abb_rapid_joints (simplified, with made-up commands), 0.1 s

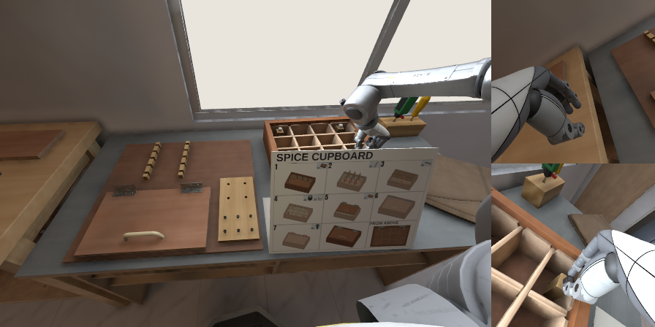R joints 87 82 -107 87 -107 82 -57, 557 -567 97, 0 0 -100, -13 -99 0, 4, tips 16 36 134, 17 65 136, 7 48 68, -11 46 60. L joints 11 79 3 117 66 -77 34, 567 531 222, 0 0 -100, -100 -8 0, 24, tips 15 -30 134, 26 -70 135, 6 -70 136, -11 -44 71. Torso joints 685. Base. Head -13 46. Camera 133 -18 584, 67 -16 -72, -23 -97 0
T_ROB_R: MoveAbsJ [86.6,81.8,-107.0,86.8,-106.9,82.0,-56.6], v10, fine, tool0;
T_ROB_R: g_MoveTo 4.4;
T_ROB_R: Set_thumb [16.1,36.0,134.3];
T_ROB_R: Set_index [16.9,65.1,136.1];
T_ROB_R: Set_middle [7.4,48.2,68.2];
T_ROB_R: Set_ring [-10.8,46.2,60.4];
T_ROB_L: MoveAbsJ [11.3,78.8,3.1,116.6,65.6,-76.6,34.2], v10, fine, tool0;
T_ROB_L: g_MoveTo 24.3;
T_ROB_L: Set_thumb [15.2,-29.9,133.8];
T_ROB_L: Set_index [26.1,-70.4,135.5];
T_ROB_L: Set_middle [6.5,-70.3,135.6];
T_ROB_L: Set_ring [-10.6,-43.7,71.2];
Set_torso [684.6];
Set_base [0.0,0.0,0.0];
Set_head [-13.1,46.0];

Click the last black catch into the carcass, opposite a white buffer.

T_ROB_R: g_MoveTo 4.2;
T_ROB_R: Set_thumb [16.3,35.9,133.9];
T_ROB_R: Set_index [16.9,65.7,135.2];
T_ROB_R: Set_ring [-10.7,45.4,61.0];
T_ROB_L: g_MoveTo 24.2;
T_ROB_L: Set_thumb [14.9,-30.1,133.8];
T_ROB_L: Set_ring [-10.6,-43.7,71.3];
